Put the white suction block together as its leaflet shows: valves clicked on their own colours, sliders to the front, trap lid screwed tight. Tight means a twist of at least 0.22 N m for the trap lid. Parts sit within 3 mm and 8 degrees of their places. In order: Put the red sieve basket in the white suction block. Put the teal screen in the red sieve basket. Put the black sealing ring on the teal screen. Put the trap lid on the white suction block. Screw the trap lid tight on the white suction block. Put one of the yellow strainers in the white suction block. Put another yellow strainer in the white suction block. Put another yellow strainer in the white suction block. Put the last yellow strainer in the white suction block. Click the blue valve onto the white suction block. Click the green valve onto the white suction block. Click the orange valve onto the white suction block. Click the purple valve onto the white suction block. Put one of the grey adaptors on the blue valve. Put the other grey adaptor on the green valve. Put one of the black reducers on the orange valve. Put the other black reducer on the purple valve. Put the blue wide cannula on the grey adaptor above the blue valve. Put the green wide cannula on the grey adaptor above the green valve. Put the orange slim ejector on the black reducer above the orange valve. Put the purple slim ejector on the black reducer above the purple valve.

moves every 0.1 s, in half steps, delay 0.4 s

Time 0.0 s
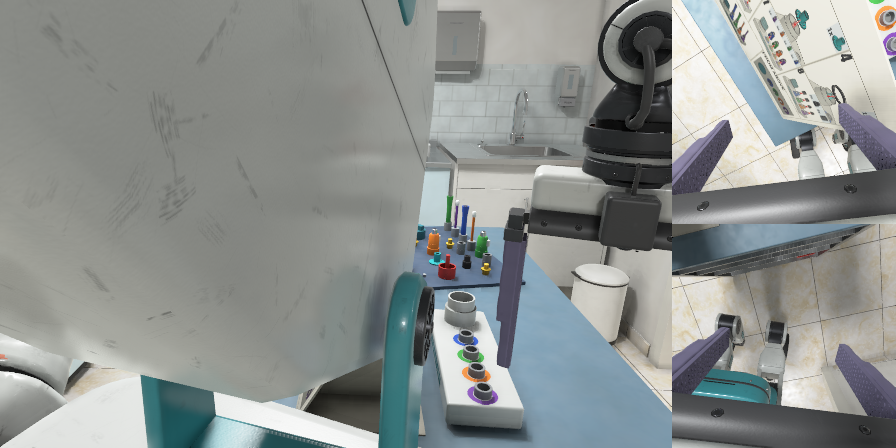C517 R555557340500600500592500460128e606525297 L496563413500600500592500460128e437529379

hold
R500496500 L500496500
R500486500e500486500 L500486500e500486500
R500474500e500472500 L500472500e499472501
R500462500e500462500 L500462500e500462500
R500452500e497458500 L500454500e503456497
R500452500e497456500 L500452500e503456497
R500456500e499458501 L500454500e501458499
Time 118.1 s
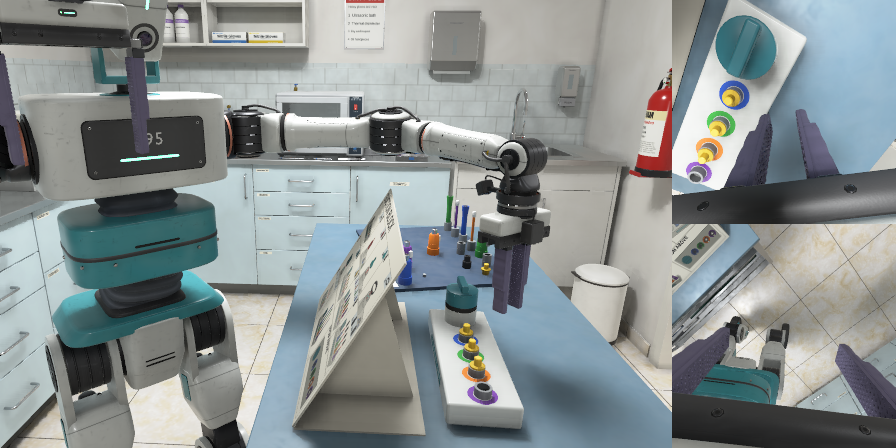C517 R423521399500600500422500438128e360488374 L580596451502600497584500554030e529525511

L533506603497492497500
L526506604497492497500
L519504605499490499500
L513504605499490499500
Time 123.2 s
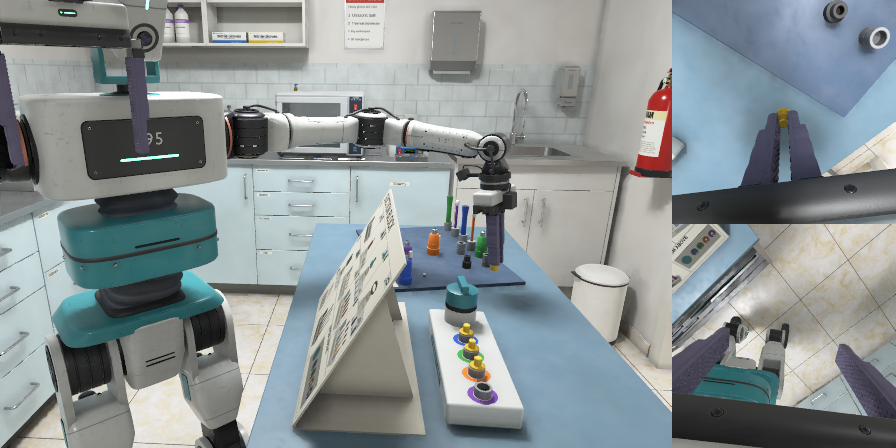C517 R423521399500600500422500438128e360488374 L593600508510599492564500577011e522528548

L484496395499492499500
Re500500500 L483494396500492500500e514492427
L481494395500492500500
L481494395499494499500
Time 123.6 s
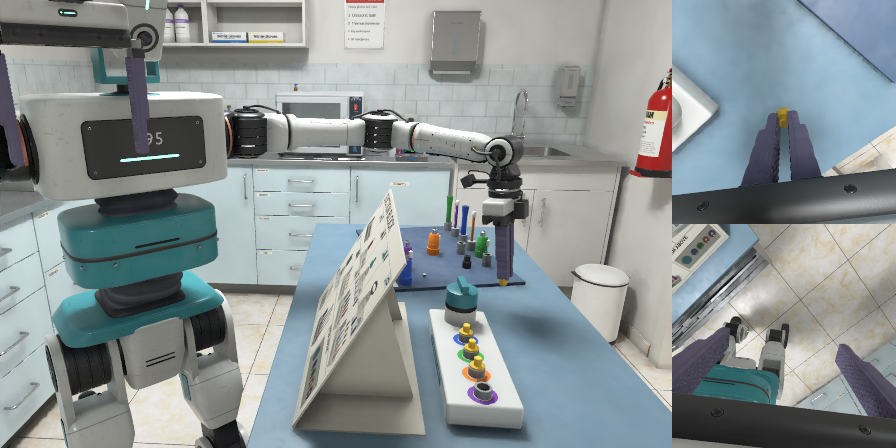C517 R423521399500600500422500438128e360488374 L591599484509599493560500580011e527528535

L480494396499494499500
L477494396500492500500
L473494397500492500500
L469494398500492497500
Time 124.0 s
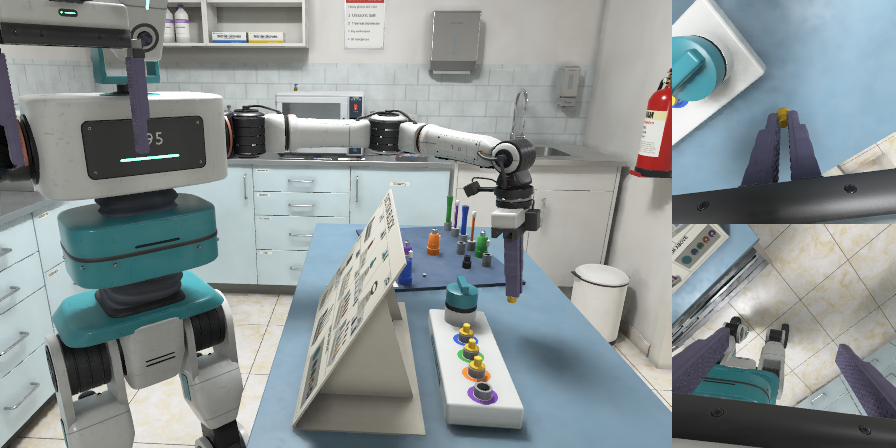C517 R423521399500600500422500438128e360488374 L587598461510599493555500584011e529527518

L464494400500492497500
L457494403500492500500
L447494410500492500500
L437496417499494499500
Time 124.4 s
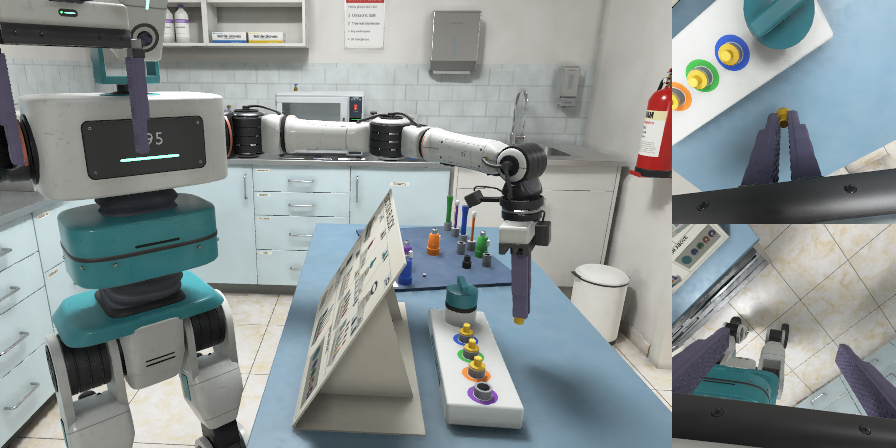C517 R423521399500600500422500438128e360487374 L581597438510599494550500587011e527527499

L429498426499494499500
L434502441499494501500
L448506453500496503500
L464514467500496500500
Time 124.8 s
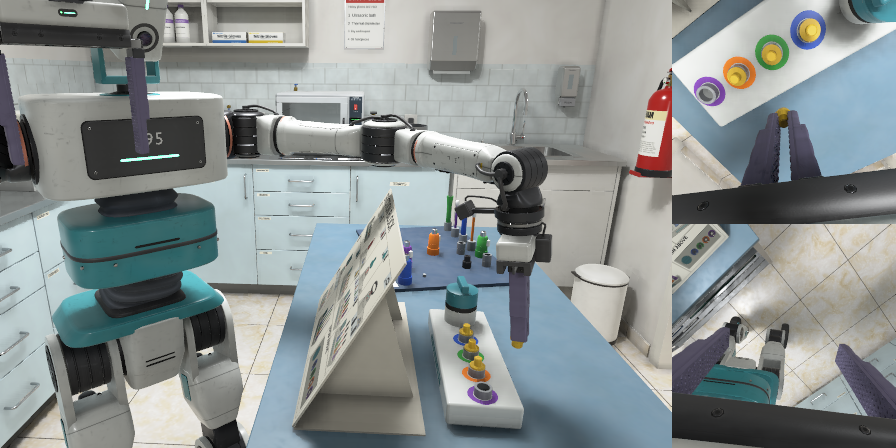C517 R423521399500600500422500438128e360488374 L571595418511599495544500590011e521527483

L480522481500498500500
L490522493
hold
L499502499
